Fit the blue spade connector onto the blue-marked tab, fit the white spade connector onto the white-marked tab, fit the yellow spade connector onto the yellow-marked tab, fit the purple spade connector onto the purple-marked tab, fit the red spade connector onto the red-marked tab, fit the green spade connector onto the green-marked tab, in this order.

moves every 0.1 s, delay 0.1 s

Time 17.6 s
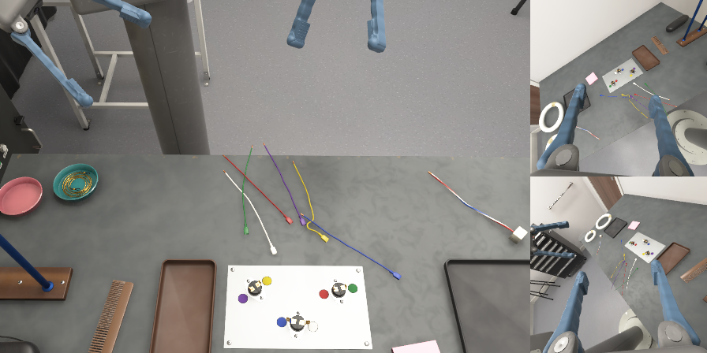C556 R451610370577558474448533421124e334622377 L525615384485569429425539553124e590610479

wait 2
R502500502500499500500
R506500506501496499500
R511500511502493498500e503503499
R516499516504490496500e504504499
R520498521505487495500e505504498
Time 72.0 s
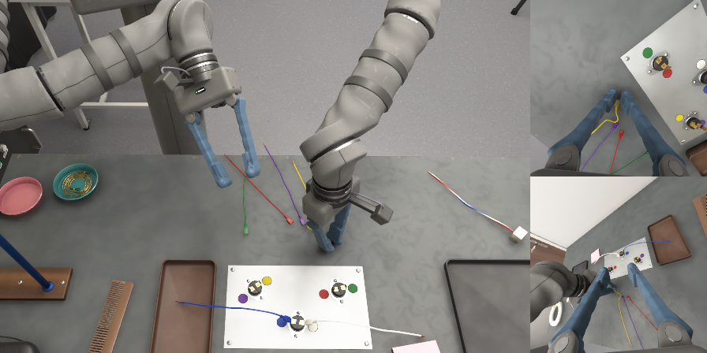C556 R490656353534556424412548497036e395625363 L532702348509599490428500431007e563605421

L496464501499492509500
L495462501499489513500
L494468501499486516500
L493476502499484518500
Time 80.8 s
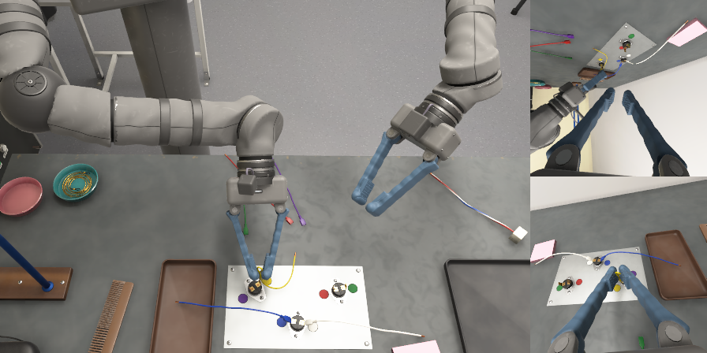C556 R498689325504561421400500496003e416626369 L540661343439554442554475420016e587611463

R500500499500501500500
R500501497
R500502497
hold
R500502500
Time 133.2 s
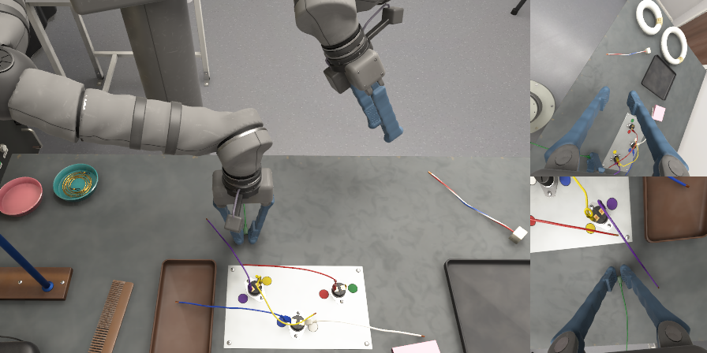C556 R491702351501599486400500495008e411613364 L553654379549586484533465412036e582602446

R500502500500500500500
hold
hold
hold
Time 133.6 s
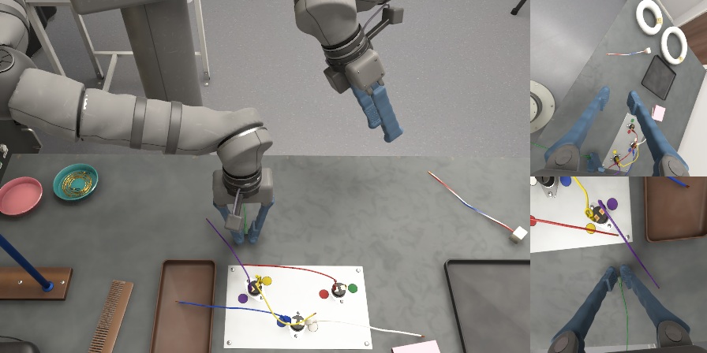C556 R491702351501599486400500495007e411613364 L553654379549586484533465412036e582602446

R500499500
R500494500
R503483501502502498500e498487497
R507471502505504496500
R512463503509507493500
R517462505512510491500
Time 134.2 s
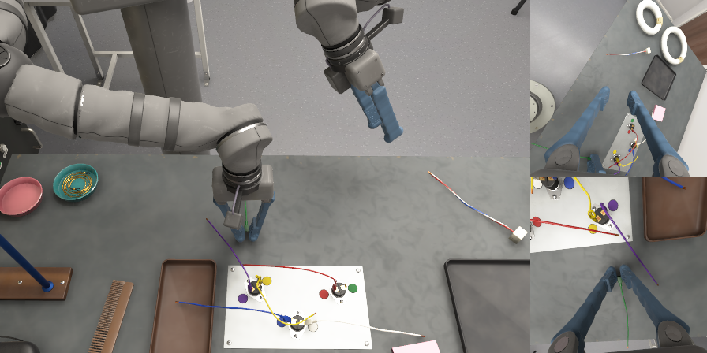C556 R492699351502599487400502497007e411611364 L553654379549586484533465412036e582602446

R522467506515512489500
R526475507516513488500
R528481507517514487500
R529485507518515486500
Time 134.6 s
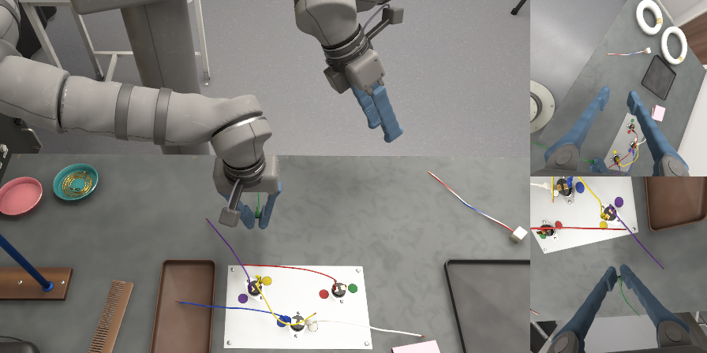C556 R498688352511599500401511509007e409608363 L553654379549586484533465412036e582602446

R529486507518515485500
R529486507518515485500
R528486507518515485500
R529486507518515485500 L499500499
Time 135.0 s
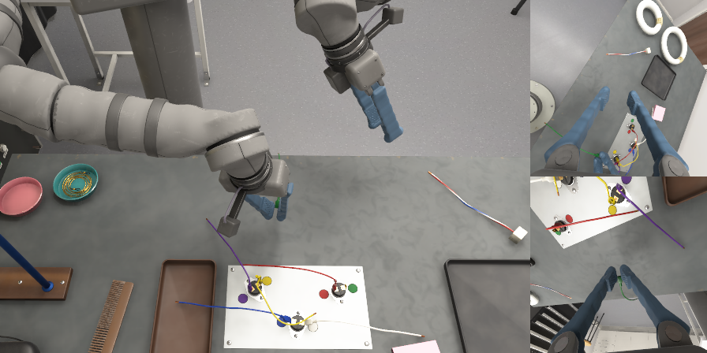C556 R507684355527595515406522527007e408612363 L553654379549586484533465412036e582602446

R529487507518515486500 L494500496
R529486507518515486500 L486501492
R529486507518515486500 L474501484
R529486506518515485500e494518503 L463501477
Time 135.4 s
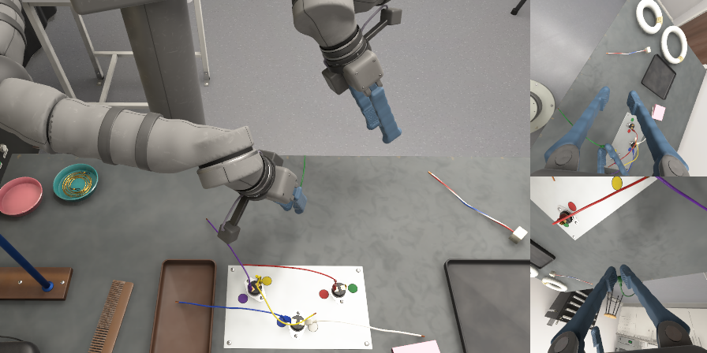C556 R516680357544586527416528546007e408617364 L552655378549586484533465412036e581602445

R528486506518515485500e494520503 L455502472
R528485505517515485500 L453503471
R528485506517515485500 L462507474
R528486505517515486500 L474511479e478508473
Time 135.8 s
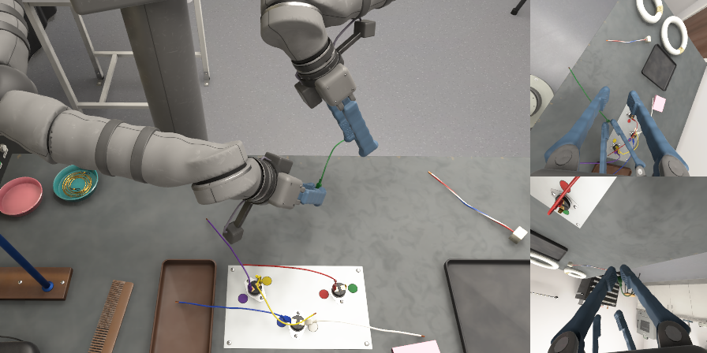C556 R524675359560572533429530564007e406623365 L540655370549586484533465412036e573600432

R523488504515513488500 L488513486e488513486
R518491503512510491500 L496512492e495514495
L501508497e499510499
R506497501 L501504499
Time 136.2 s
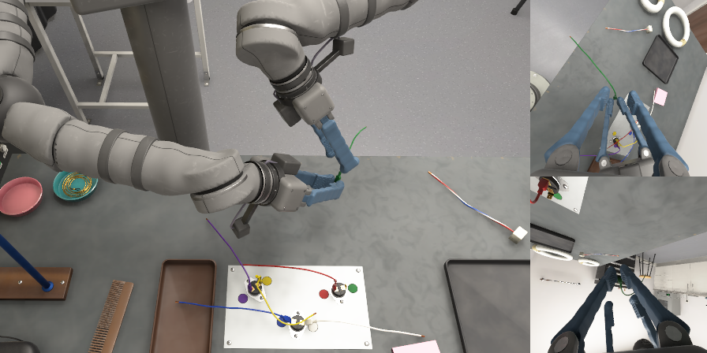C556 R532671360574558534443527578007e406629367 L533658365549586485533465412036e568602426

hold
L500501500
hold
hold
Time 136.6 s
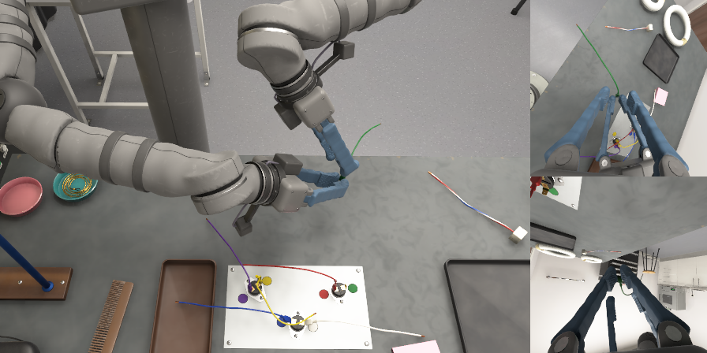C556 R533671360576555534445526580007e406630367 L534659365549586484533465412036e568603426

hold
hold
hold
hold
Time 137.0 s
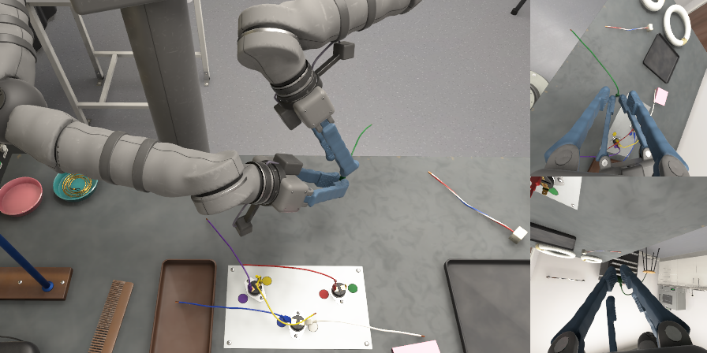C556 R533671360576555534445526580007e406631367 L534660365549586484533465412036e568603426

hold
hold
hold
hold
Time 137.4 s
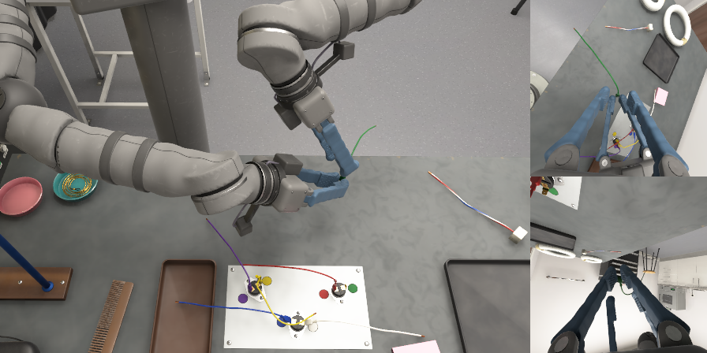C556 R533671360576555534445526580007e406630367 L534660365549586484533465412036e568603426

hold
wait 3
L503504500
L505507499499500500500
L508512499
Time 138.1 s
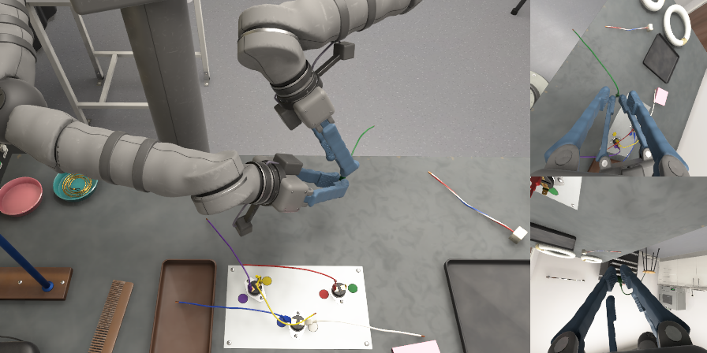C556 R533671360576555534445526580007e406630367 L534660365549586484533465412036e568603426

L509514498498501499500
L508513498
L507511498
L504507498500500500500
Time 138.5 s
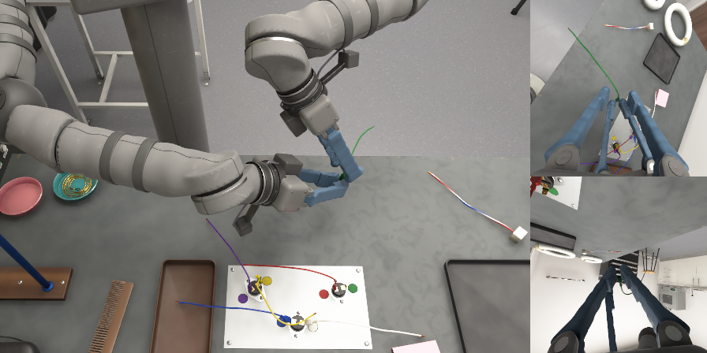C556 R533671360576555534445526580007e406630367 L536664364550585483532463413036e569607428

L502504499
hold
hold
L500500500500500500464
hold
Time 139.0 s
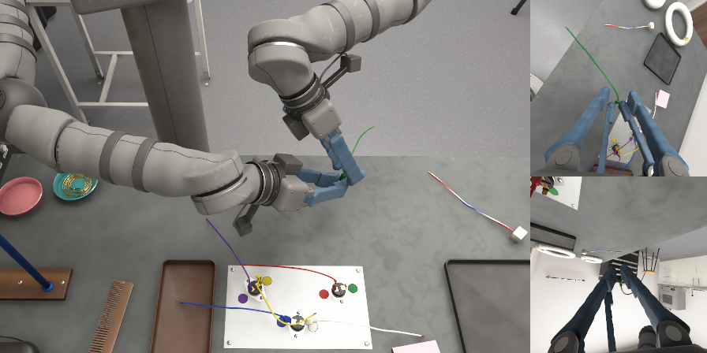C556 R533671360576555534445526580007e406630367 L537665364549585483532464413036e569609428

hold
hold
hold
hold
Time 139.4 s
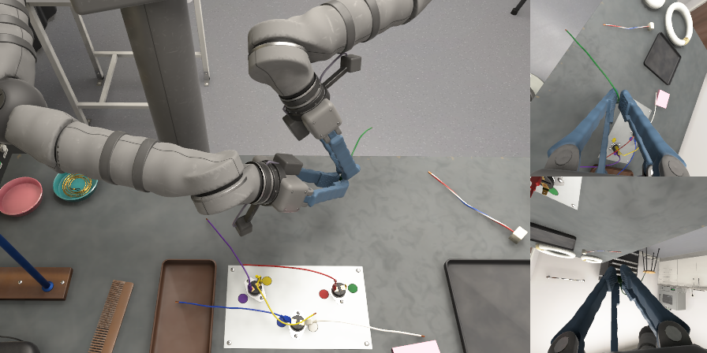C556 R533671360576555534446526580007e406630367 L537665364549585483532464413004e569609428

hold
hold
hold
hold
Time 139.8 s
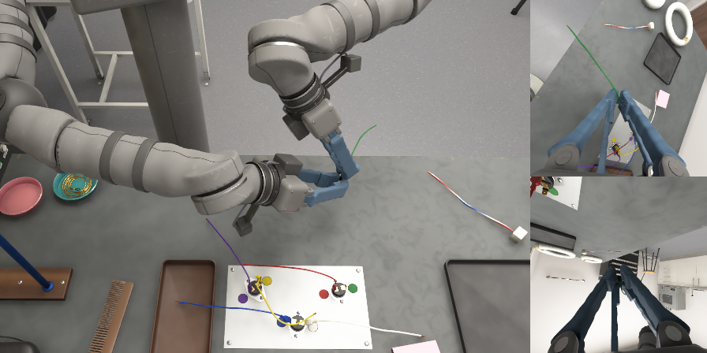C556 R533671360576555534445526580007e406631367 L537665364549585483532464413003e569609428

R500500500500500499510
R499500500500500499509
hold
hold
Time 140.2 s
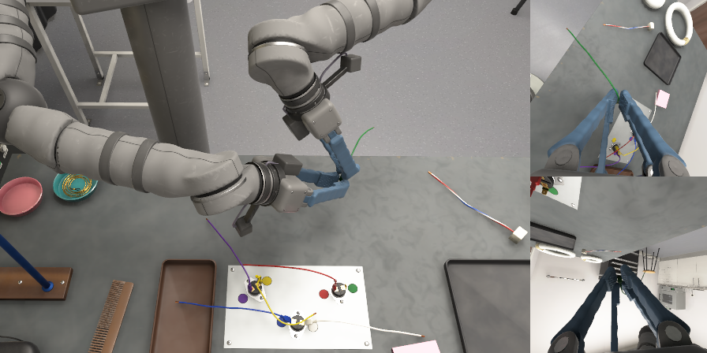C556 R533671360576555534446526580017e406631367 L537665364549585483532464413003e569609428

R500500500
R500499500
R498498499
R494496498
R489495498500503500500
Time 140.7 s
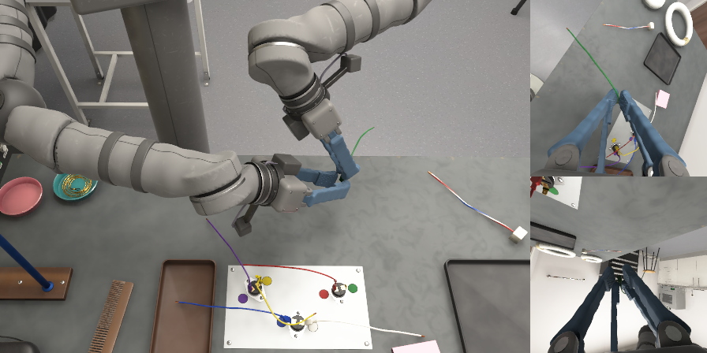C556 R533670360577554534446526580016e405631367 L537665364549585483532464413003e569609428

R483496501500507500500
R478500507500513500500 L500501497501501499500
R476505515500519500500 L500503491503502498500
R476509521500522500500e454477487 L500505483505504496500
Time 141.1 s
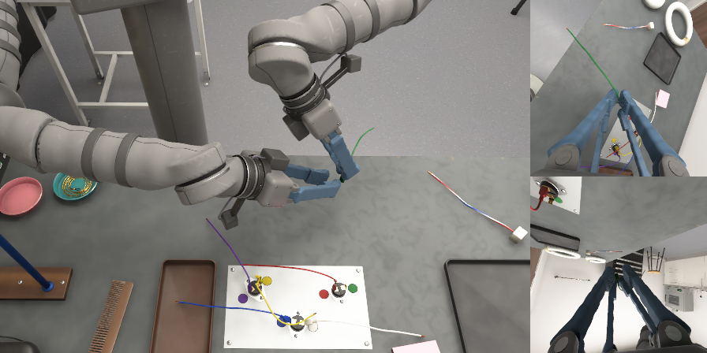C556 R528670360579555528452526584016e398630366 L537665363550585483532464412003e569609428

R478510524501522499500 L501508475508507494500
R480510526501520498500e469493496 L501509468510508492500
R480511528502519498500e472529510 L502511461512510491500
R479512528501522498500e473558523 L501513455514512489500e460511466
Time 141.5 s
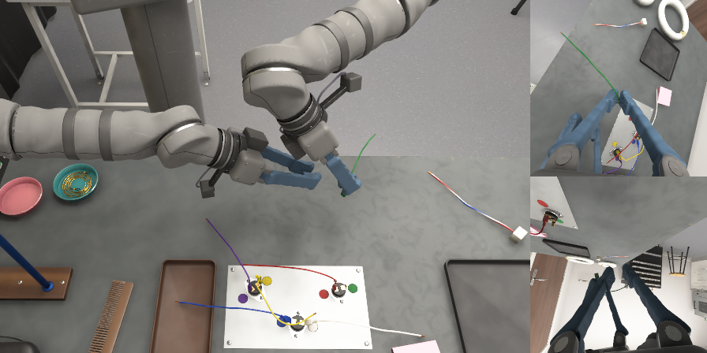C556 R521673367583555509473527593016e386625362 L537668356554583487524470408003e564611423

R477512526501525498500e476573533 L502514450516513488500e454512464
R476511524500528498500 L502515447516514487500
R475511523500529498500 L502518448516513488500
R475511523499529498500 L502523452514513489500
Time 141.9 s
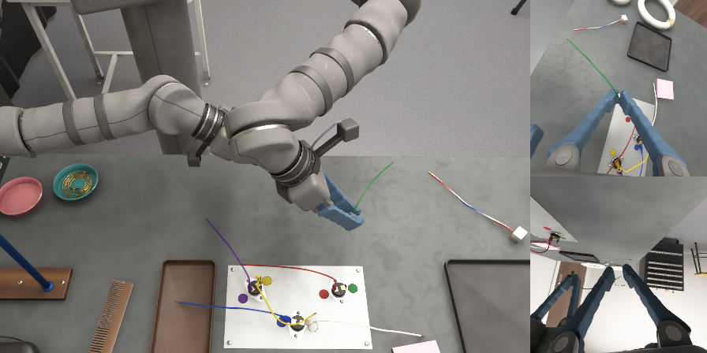C556 R514677377583554489496526597016e378643370 L538672341562578494510485402003e551614412

R478510521499526498500 L501528458512511491500
R482508517499521498500 L501532464509509492500
R487505512500515499500 L501533473506507494500
L501531482
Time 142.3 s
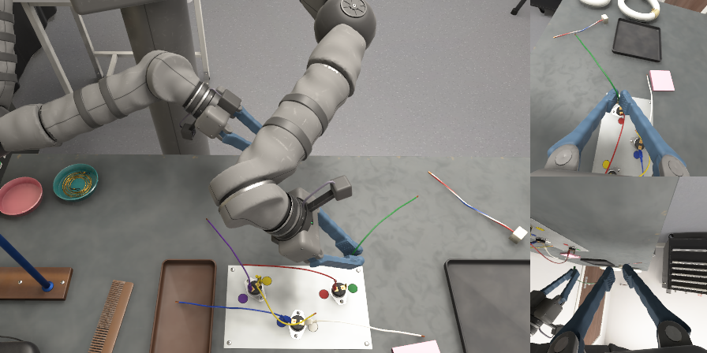C556 R508680383579552468521526594016e377662384 L538680328569573498499498400003e533621404

L501525490
R499501501 L500519495
L500513498
hold
